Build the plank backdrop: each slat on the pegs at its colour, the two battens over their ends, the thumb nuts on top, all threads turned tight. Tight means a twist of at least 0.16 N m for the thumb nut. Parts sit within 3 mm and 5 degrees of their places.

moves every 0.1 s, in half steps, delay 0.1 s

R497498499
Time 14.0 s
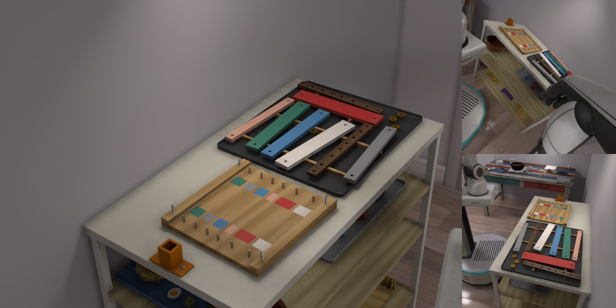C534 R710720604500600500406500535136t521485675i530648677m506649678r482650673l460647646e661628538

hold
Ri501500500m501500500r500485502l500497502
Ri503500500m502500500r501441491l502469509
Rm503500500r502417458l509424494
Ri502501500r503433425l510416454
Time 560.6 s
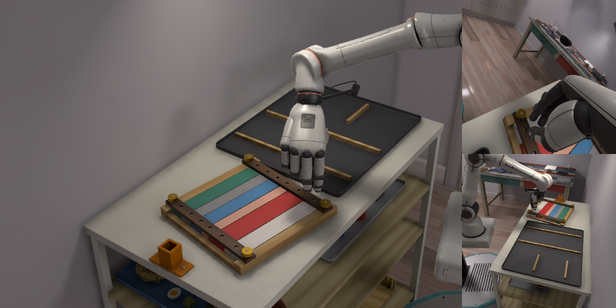C534 R541760606499600497487497401008t521552677i534581678m509581678r486557594l469556585e633662609

R508500493498462496500
R509500494500466496500
R507500495501468497500
R515502485499478498500
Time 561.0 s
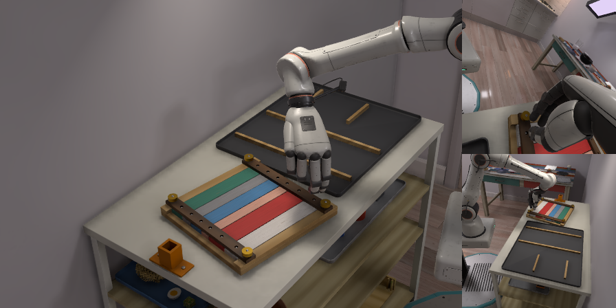C534 R542761605500600497515497401008t521552677i534581678m509581678r486557594l469556585e626664609

R525506472499490498500
R527512472
R521518478499498498500
R513514490
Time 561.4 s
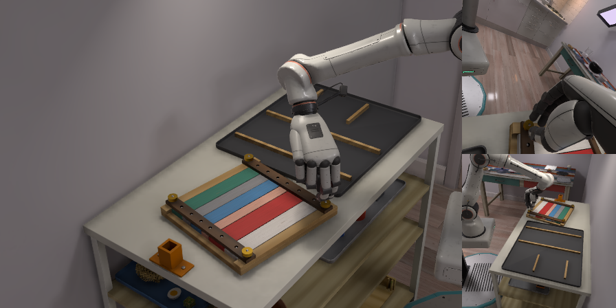C534 R547763599501600497523497403008t521552677i534581678m509581678r486557594l469556585e627664608

hold
hold
hold
R503508503501502502500
R504518505
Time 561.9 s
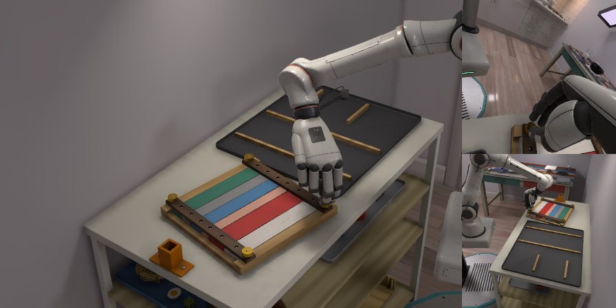C534 R547764598502600497523497403008t521552677i534581678m509581678r486557594l469556585e627664607

R503518503499504503500
R501516502498508501500
R502516504500516500500
R502516504502526499500m500502503
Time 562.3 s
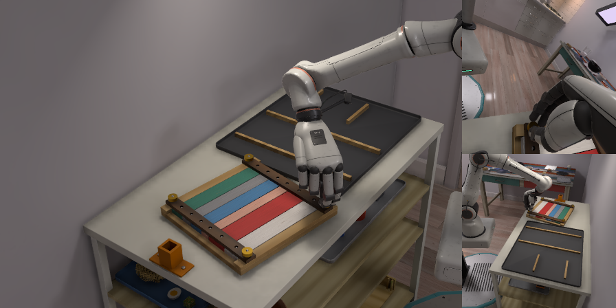C534 R548766598501600496520496402008t521551677i534581678m509580676r486557594l469556585e628663608

R502516504502540499500m500502503
R502516504502550499500t501501500
R500516506503554501500t502502500m500503504
R500516506503556501500
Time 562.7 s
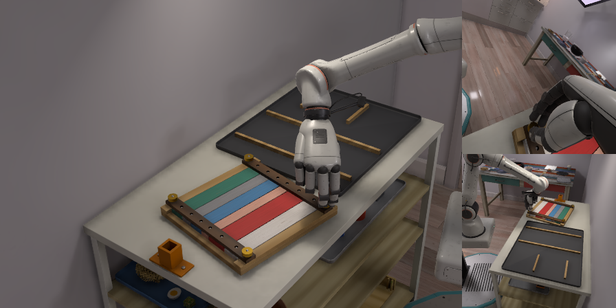C534 R548766598500600496491496400009t520551677i534581678m509580676r486557594l469556585e636661607

R500518506503556501500
R499518507503556501500
R500516504500556500500
R504514498500556500500m500499500
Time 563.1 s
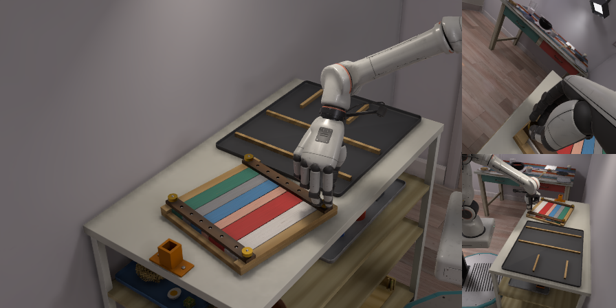C534 R548767599499600497451496413007t522555676i534581678m509584680r486557594l469556585e649658603

R504514498501556502500t500497501m500498499
R504514498501556502500t501496501m500497499
R505516496501554502500t502495501m500497498
R505516496500554500500t503495502
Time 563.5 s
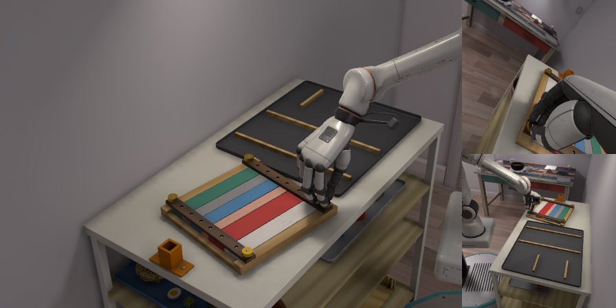C534 R548767599498600498419497441006t519555676i534581678m509582680r486557594l469556585e662658598

R506516498500548500500t505494502
R505516496500540500500
R507516495500536500500t507493503
R506514498500532500500t507494503
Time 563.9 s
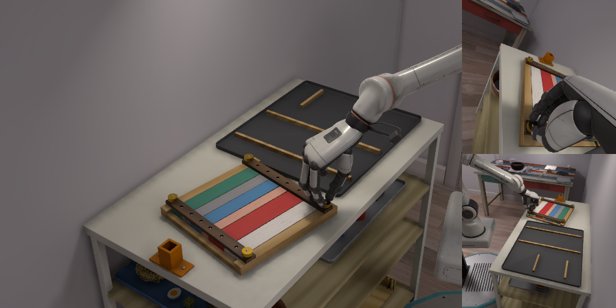C534 R548767599497600499404497473006t519554676i534581678m509581678r486557594l469556585e672659597

R504514498500528500500m500500499
R504514498502526499500
R504512500502526499500t501504499
R505512502501526497500t499505498m500498500
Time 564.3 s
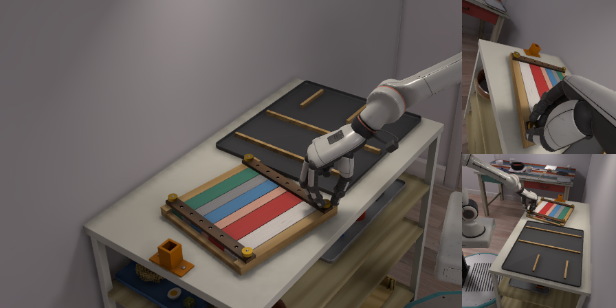C534 R548767598496600499400496496014t525546679i534580678m509583678r486557594l469556585e677660598

R503512503501526497500t498505498
R503510501501526497500t498506498i499499500
R503508501502526499500t498507498m499497500
R503508501502528499500t498508498m499496500
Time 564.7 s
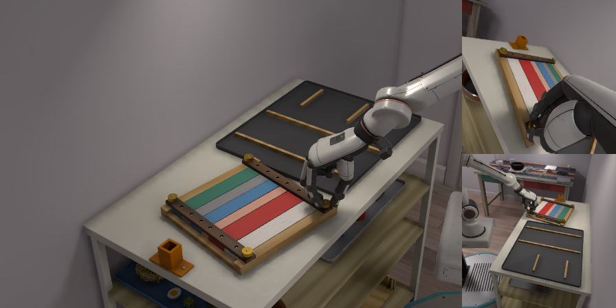C534 R548767598496600499401496515015t524547678i534583679m509583678r486557594l469556585e678660600

R503506501501534497500t498508498i499496499m500495499
R502506504501540497500t499509498
R502506504502546499500t499509497m500494497
R501504502502552499500t500510497i499495498
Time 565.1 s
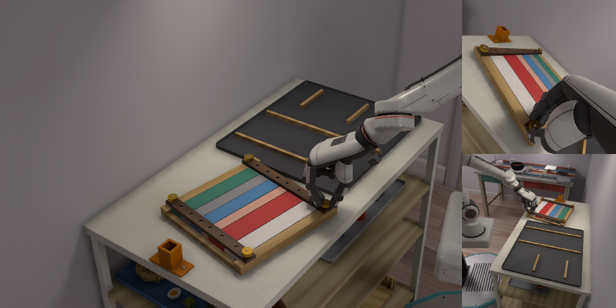C534 R548768598497600500408497539015t521548678i534584679m509584680r486557594l469556585e676659602

R499504503502556499500t502511497i498494498m500493497
R502504504500556500500t504512497
R501504502500556500500t505513497i498493498m500492496
R498502501501556497500t507514497
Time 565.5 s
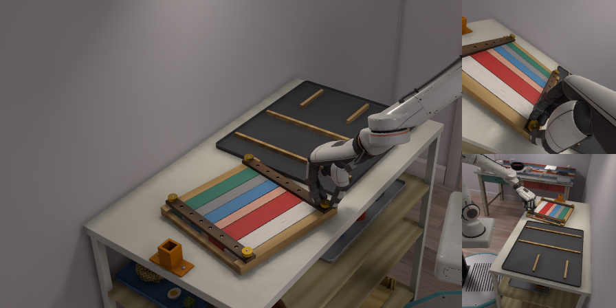C534 R548768598496600502431496572015t517547677i534584679m509583679r486557594l469556585e666658602

R497502499501556497500t508515497i499492498
R497504499499556498500t510516497m499495498
R498504501499548498500t512516496i498492497
R498504501501538497500t513517496i498492497
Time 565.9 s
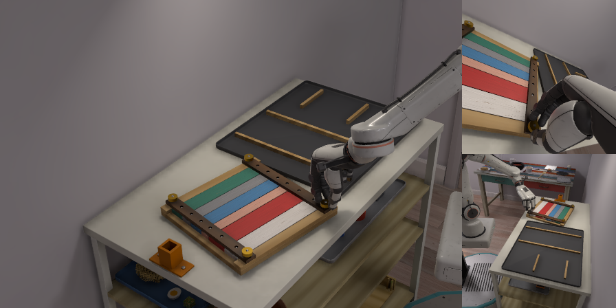C534 R548768598498600502467497594013t515548677i534583679m509582678r486557594l469556585e653658598

R501504502502524499500t511518495
Rt511519495
Rt512520494m500492497
Ri497492497
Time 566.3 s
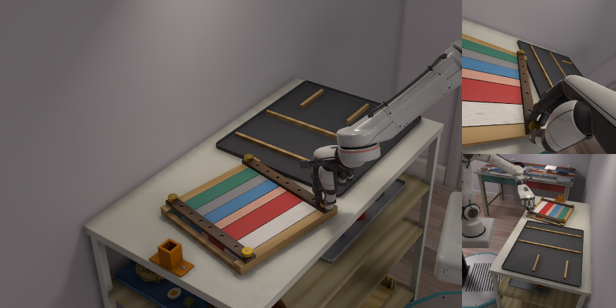C534 R548768598498600504484496599014t518547678i535582678m509583678r486557594l469556585e647659595

Rt512521494
R502500504497502499500t512515494i497498497m500498497
R502494504496504500500t512509494i498505497m500505497
R500490504496504500500t512507495i498506498m500507498
R499488507496502500500t506503496i499507499m500508500
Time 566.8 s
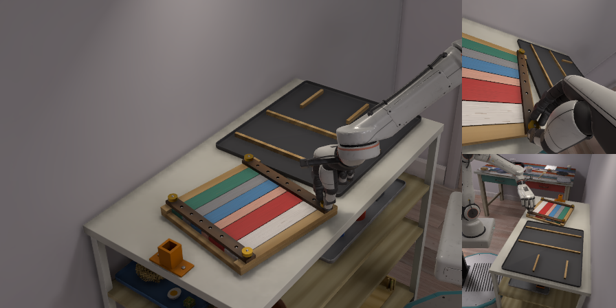C534 R548767597499600502485498599013t526550676i532585676m509584676r486557594l469556585e647658596

R500490504t495490502i501506502m500506502
Rt491487504i502504502
R503498501500498500500t491489504
Rt495494502
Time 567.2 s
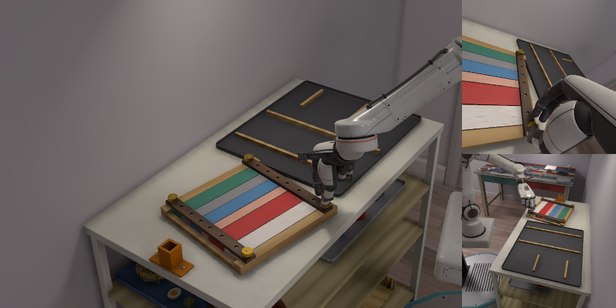C534 R548765598499600500486500599025t526546674i533593677m509593677r486557594l469556585e648658596

R501498502500500500500
hold
hold
R502500499
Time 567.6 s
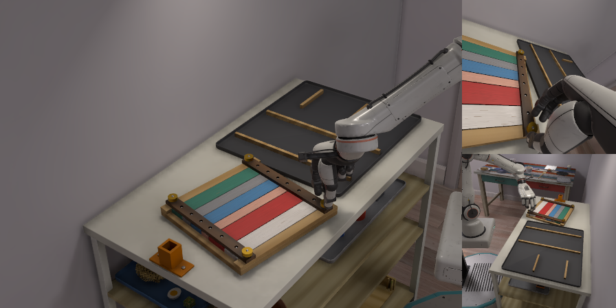C534 R548765598499600500485500599031t521540676i534593678m509593677r486557594l469556585e648658596

R502508495504500498500
R501514493506498500500
R500514496504498500500
R500510500502500499500
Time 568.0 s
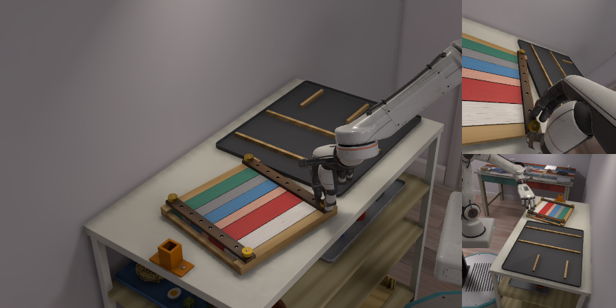C534 R548768597500600503484497599031t521540676i534593678m509593677r486557594l469556585e647659595

hold
hold
R503500501
hold
hold
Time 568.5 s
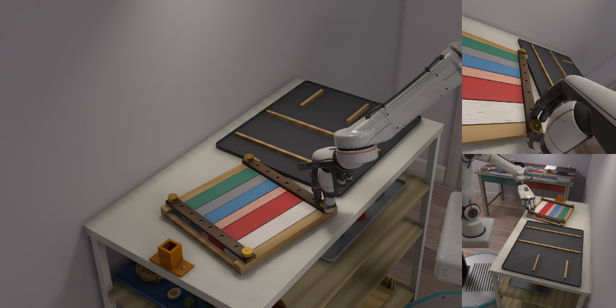C534 R548769597500600503484497599031t521540676i534593678m509593677r486557594l469556585e645659595

hold
Rt500505500i500496500m500496500
hold
Rt500505500i500496500m500496500
Rt500504500i500496500m500496500
Rt500504500i500496500m500496500
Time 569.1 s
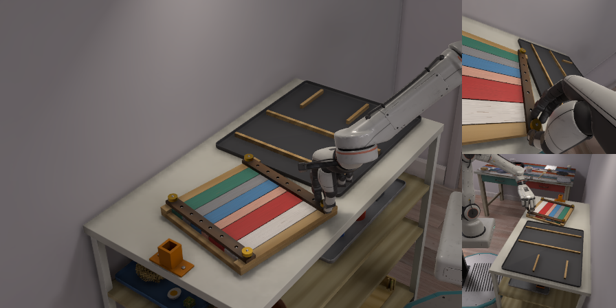C534 R548769597500600503484497599023t522545676i534589678m509589677r486557594l469556585e645659595

Rt500504500i500496500m500501500
Rt500506498i500498499m500497499
Rt502520493i498492497m499490496r500501497l501500497
Rt503527490i498488496m499486494r500500496l501501496
Rr500500496
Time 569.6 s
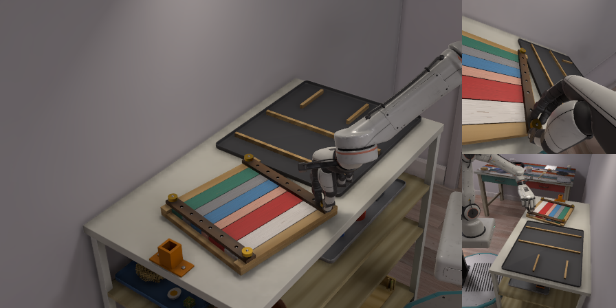C534 R548769597500600503484497599016t522549676i533586677m509587677r486557592l470556583e645659595

Rt502527490i498487496m499486494r500500496l501501496
Rt503531488i497486495m499485493r500500496
Rt504534486i497484494m499483492r500501496l501501497
Rt504536485i497484494m500482492r500501496l500501497
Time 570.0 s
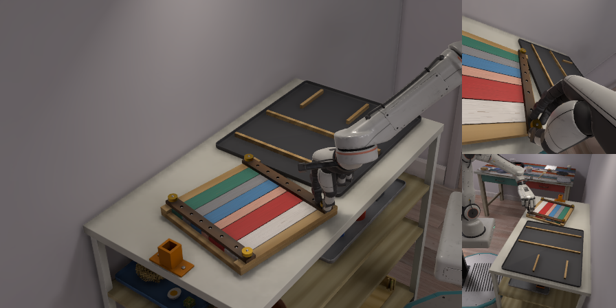C534 R548769597500600503484497599015t522550676i534585677m508586677r486557587l470557578e645659595

Rr500501496l500501497
R503496503r500501496l500501497
hold
Rr499501497l500501497
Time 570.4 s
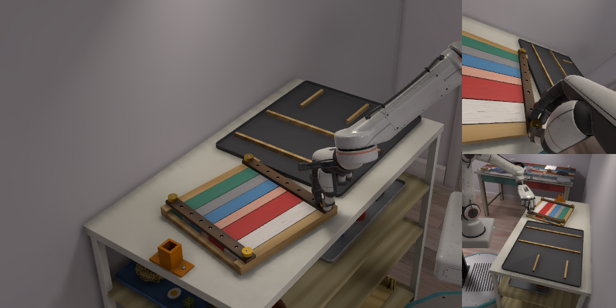C534 R548769597500600503484497599014t522550676i534584677m509586677r486559582l469559574e645659595

hold
Rr499502499
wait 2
R502496504500504500500
R502496504500512500500
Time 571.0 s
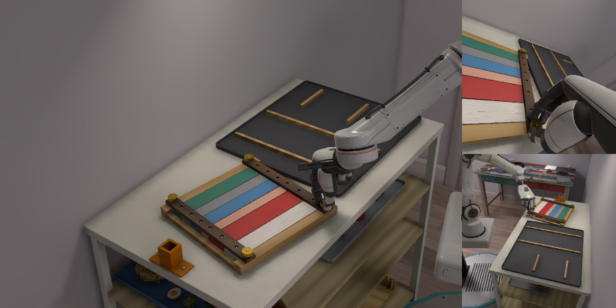C534 R548769597500600503484497599014t522550676i534584677m509586677r485560580l469560572e645659595

R503496503500520500500
R503496501500528500500
R503498501500532500500
R503496501500534500500
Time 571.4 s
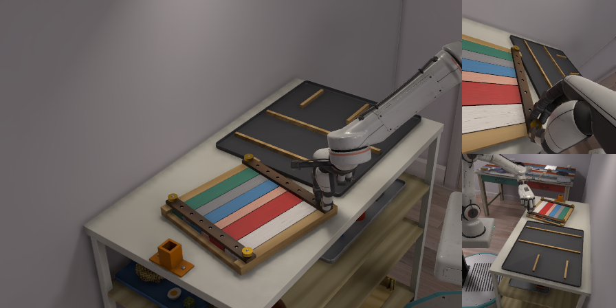C534 R548769597501600503498497600014t521550676i534584677m510587678r485560580l469560572e641660593

R505498502500532500500m498479491r500501499
R505498502500524500500
R507498501500516500500
hold
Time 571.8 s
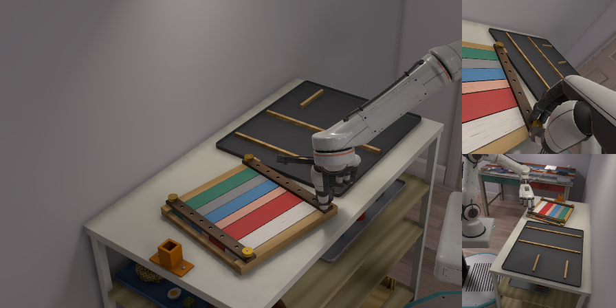C534 R547769597501600504519496598013t520551675i534582677m509589678r486561579l469560572e635661592

Rt506534486i497488495m499477489
hold
hold
R507498501499512498500
R509498501499522498500
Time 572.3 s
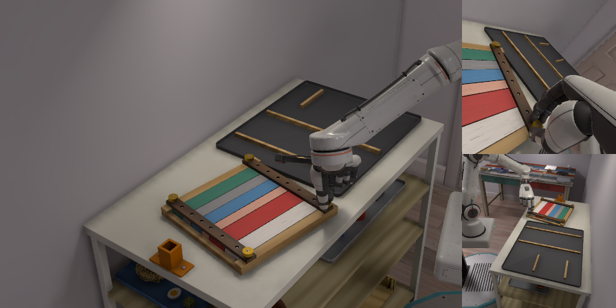C534 R547769597501600504521496598013t520551676i534582676m510589679r486561579l469560572e634661591

R506500500500524500500
R506500500500524500500
Rt509534486i498490496m497476488
R506500500
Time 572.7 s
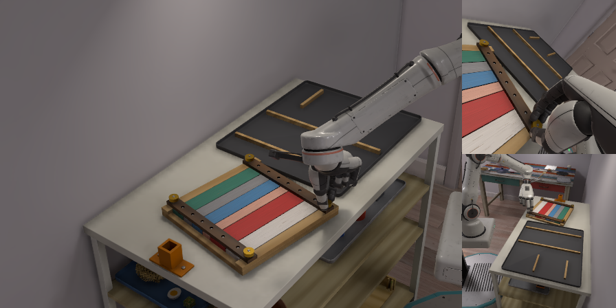C534 R547768597501600504537496593012t518551675i533581676m510590679r486561579l469560572e630663591

hold
hold
Rt503523490i497490497m500484493
R502508504499502498500t503521490i498491497m500485493r500500501l500500501
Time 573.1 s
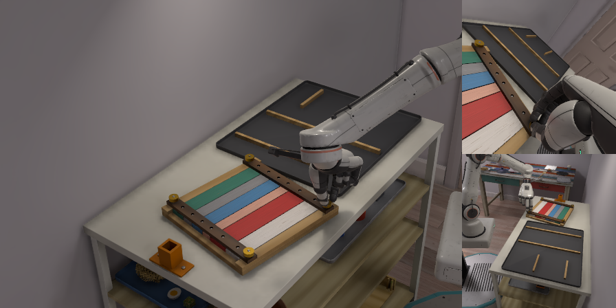C534 R548767597501600503538496592001t522560673i533579675m508586677r486561579l469560572e630663591

Rt501508496i499499499m501492496r500500504l501498503
Rt500489502i500509501m501503499r500495507l501498506
Rt499480504i501514503m501508501r500497511l501497510
R501508502500500500500t499477504i501515503m501508501l501498509
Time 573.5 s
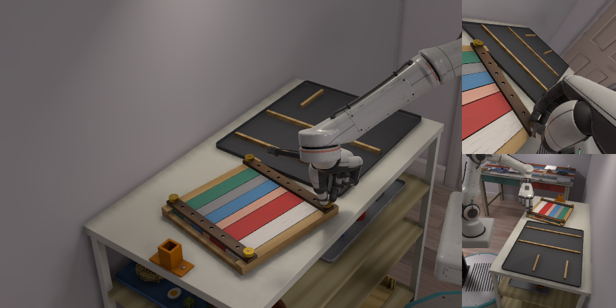C534 R548767597502600503539496592005t522559672i533584676m508587676r486558585l469557577e630663591

Rt499475505i500507501r500500506
Rt500475505i500501500m500501500
Rt500496501
Rt500504500
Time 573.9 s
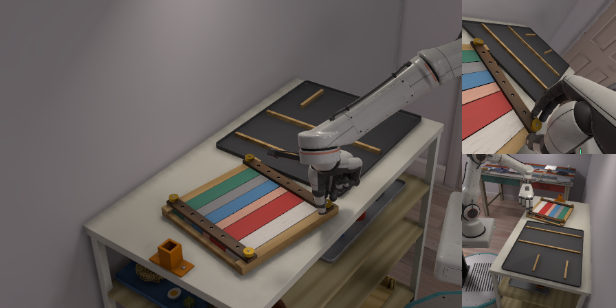C534 R548769597502600503539496592038t521534677i534594678m509594678r486557593l470556584e629663590

Rt500507499
R503498501
Rt500502500
hold
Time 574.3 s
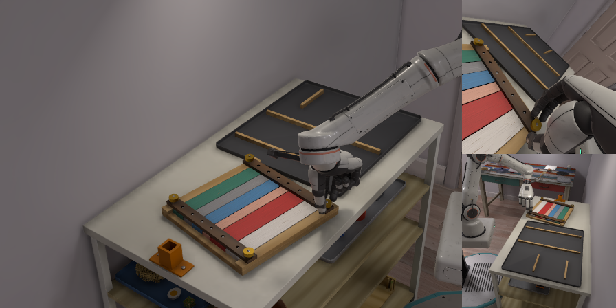C534 R548769597502600503539496592033t521539676i534593678m509593678r486557593l470556584e629663590

R503496501
R503490503498500501500
R503484503496500502500
R505484502494500502500
R503486501494494502500
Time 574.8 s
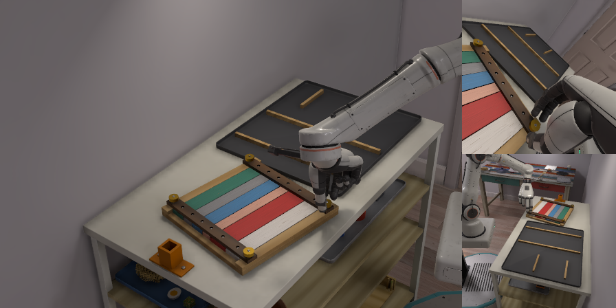C534 R548766597501600501539498592032t521540677i534593678m509593678r486557593l470556584e632662591

R503492501498478501500
R503496501500464500500
R503498501500460500500
R503498503500466500500
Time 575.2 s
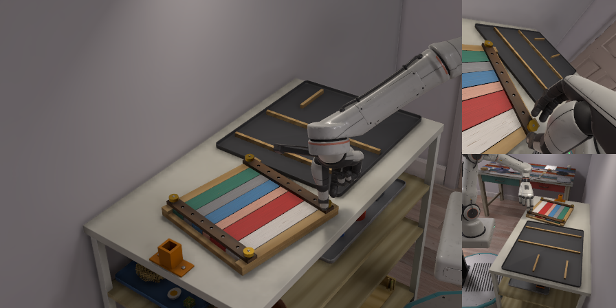C534 R548765597501600500524500597032t521540677i534593678m509593678r486557593l470556584e636661593

R503498501501482502500
hold
hold
hold
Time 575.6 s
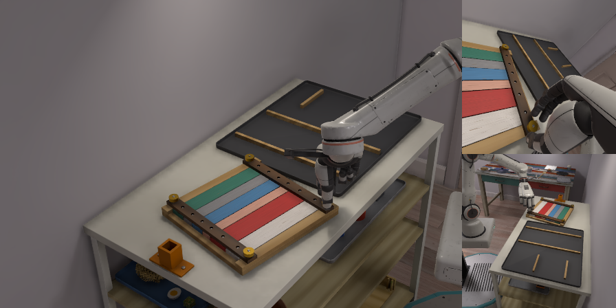C534 R548765597500600500508500600032t521540677i534593678m509593678r486557593l470556584e641660594

R501508502502500499500
R501516502506500500500
R501516502
R501512502
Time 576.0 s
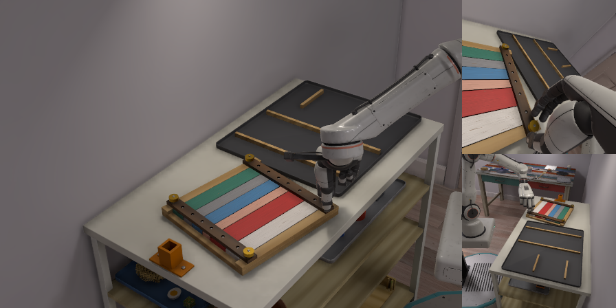C534 R548767597501600502508498600032t521540677i534593678m509593678r486557593l470556584e640660593

hold
hold
hold
Rt500505500i500495500m500495500
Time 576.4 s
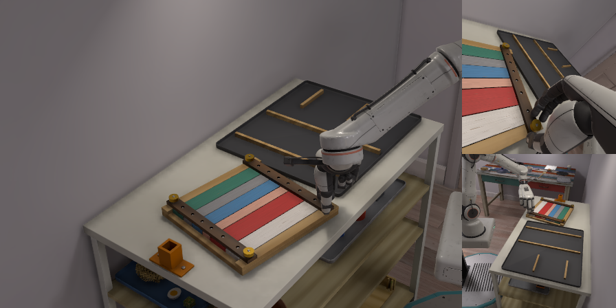C534 R548769597501600503508497600032t521540677i534593678m509593678r486557593l470556584e639660593

hold
Rt500505500i500495500m500495500
Rt500505500i500495500m500495500
Rt500505500i500495500m501500500
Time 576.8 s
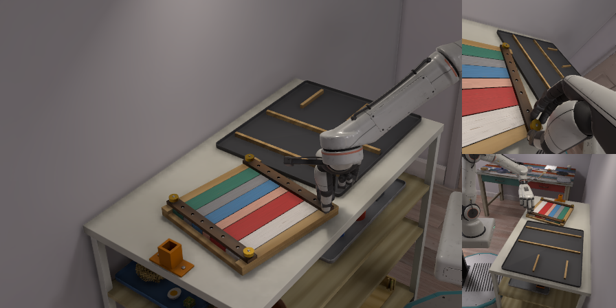C534 R548769597501600503509497600022t522545677i534588678m509588678r486557593l470556584e639660593

Rt500505500i500495500m500501500
Rt500500499i500498500
Rt501514495i498494498m499491497r500500499l500500499
Rt502526491i497488496m499486495r500500496l501500496
Rt502524492i498489496
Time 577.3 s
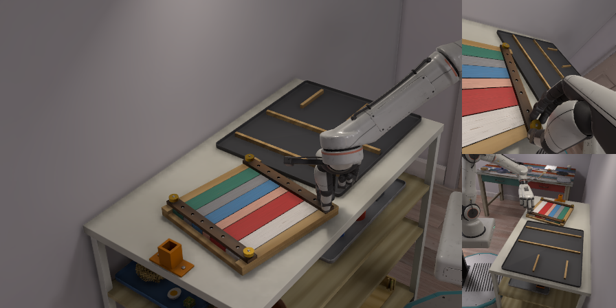C534 R548769597501600503509497600017t522548676i534584678m509588678r486557593l470556584e639660593

Rt502527491i498487495m500487495r500500496l501501496
Rt502527490m500487494r500500496l501501496
Rt502528490i497487495m499486494r500501496
Rt502529489r500501496l500501497
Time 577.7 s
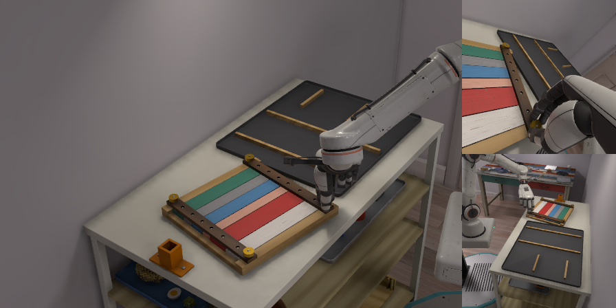C534 R548769597501600503509497600014t522549676i534583678m509587678r486557588l470556579e639660593

Ri497486495r500501496l500501497
Rt502530489m500485494r500501496l500501497
Rt503534487i497484494m500484493l500501497
Rt503536485i497483493m500483492r499502498
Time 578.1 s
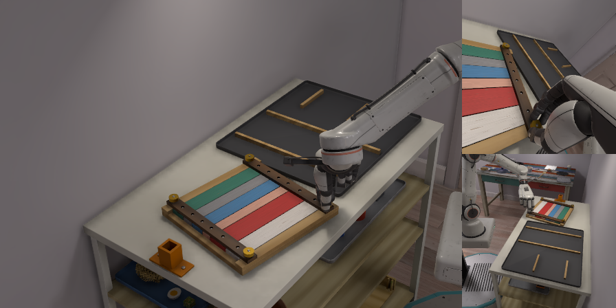C534 R548769597501600503509497600014t522550676i533583678m508587678r486558582l470558575e639660593

Ri497482493m499482492r499502498l500501498
Rt503537484l500501499
Rr500502499
hold
R503498503500504500500
R503498503500512500500
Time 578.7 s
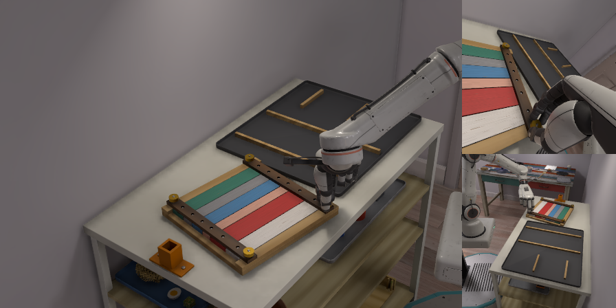C534 R548769597501600503509497600013t522550676i534583678m509587678r486561580l469559572e639660593

R503498503500520500500
R503498501500528500500
R503498501500532500500
R503498503500534500500
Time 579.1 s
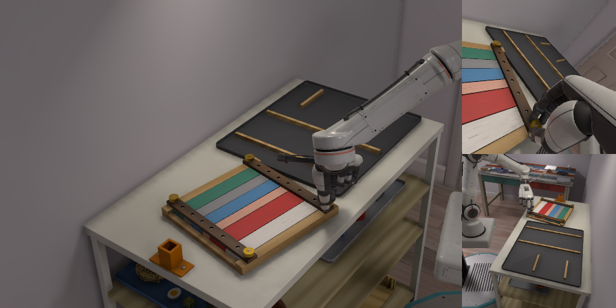C534 R548769597501600503523497597013t521550676i534582678m508587678r486561580l469559572e635661592

R503498503500530500500
R503498503499522498500
R503498501499514498500t509535485m499481491
R504498500500508500500
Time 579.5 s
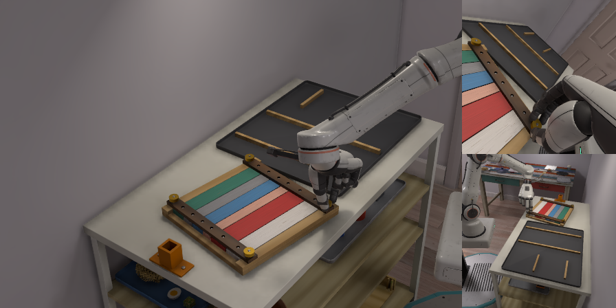C534 R548769597502600503544497590011t517551675i534581677m508587678r486561580l469559572e628664591

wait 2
Rt508527490i497488495m500485494
Rt503509497i499496498m500495498
Rt500499500i500501500m500501500
Rt500499500i500501500m500501500
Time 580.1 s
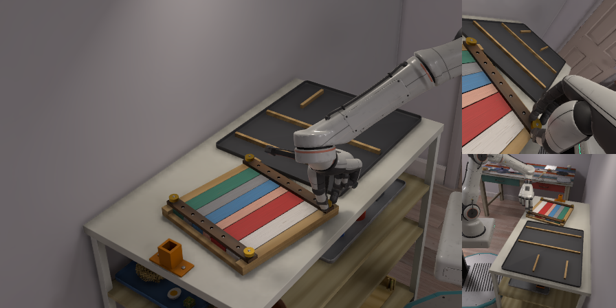C534 R548769597502600503545497589013t517550676i535582677m507587678r486561580l469559572e628664590

Rt500499500i500502500m500502500
Rt500499500i499502500m500502500
Rt501494500i499506500m500505500r500499502l500499502
Rt503491500i499509500m501506500r500500505
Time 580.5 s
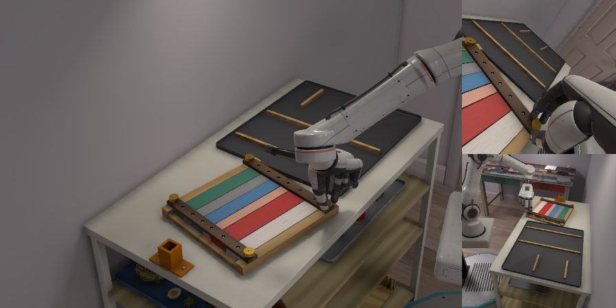C534 R548769597502600503546497589019t517548676i535585678m507590678r486561580l469559572e628664591

Rt504493500i499509500m501503500r500498505l501497507
R501498502t503497501i499504501m501500500r500495506l501499504
Rr500497506l501498507
Ri500498500r500498505l501499506
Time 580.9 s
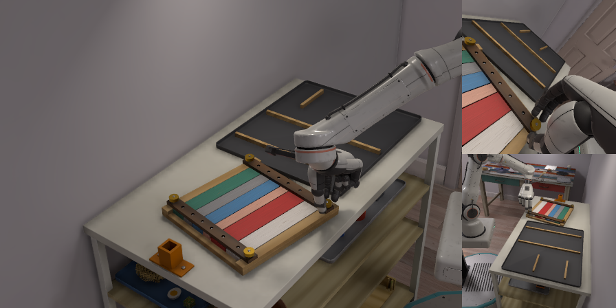C534 R548769597502600503546497589033t521540676i533595678m508593678r486557587l469557578e628664590

Rl501499505
Rr500500503
hold
R501496502r500501502l500500501
R502480504
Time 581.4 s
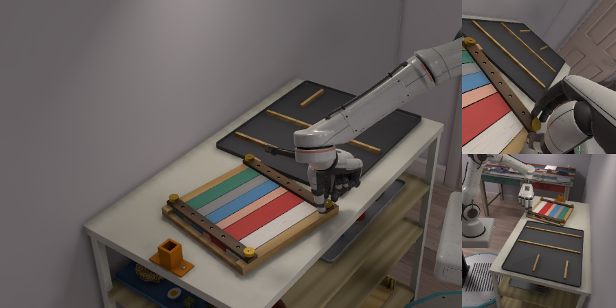C534 R548769597502600503546497589032t521540677i534593678m509593678r486556593l470556584e628664590

R497464508
R479464528500498500500
R458474552500496500500
R445486568498492501500
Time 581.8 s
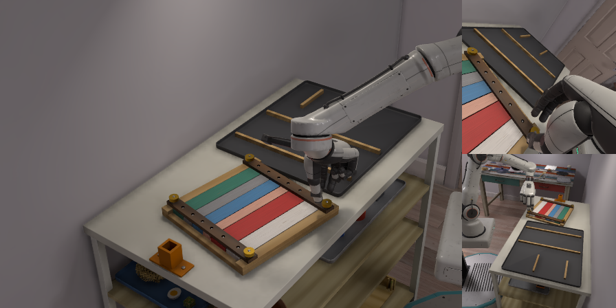C534 R543762603502600503544497590032t521540677i534593678m509593678r486557593l470556585e627664592

R440492574498490501500
R437496578499490503500
R437498578501492502500
R438498575501492502500
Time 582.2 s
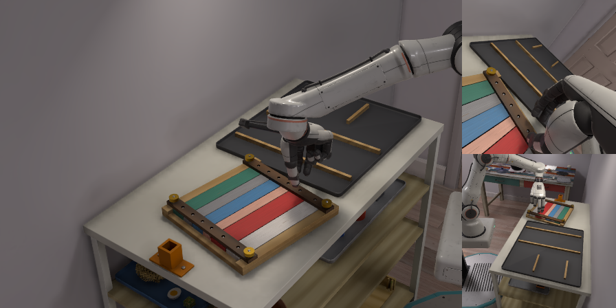C534 R531761618502600501538498592032t521540677i534593678m509593678r486557593l470556585e621666595

R436498576500490504500
R437498578500490504500
R438498577502492504500
R439500572502490504500
